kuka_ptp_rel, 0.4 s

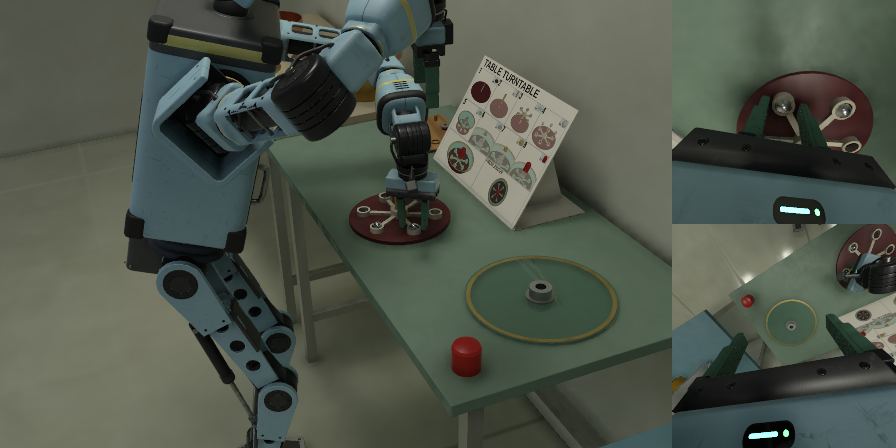R joints 145 57 -94 103 -63 112 -129, 396 -318 463, 0 0 -100, 0 100 0, 110. L joints 95 4 -106 86 -101 73 -28, 411 -44 37, -1 0 -100, -92 40 0, 40. Torso joints 477. Base. Camera 169 -1629 976, 4 86 -50, 99 -8 -7

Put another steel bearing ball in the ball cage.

L: PTP_REL {A1 5.55, A2 5.25, A3 3.46, A4 8.04, A5 3.54, A6 3.90, A7 0.48}
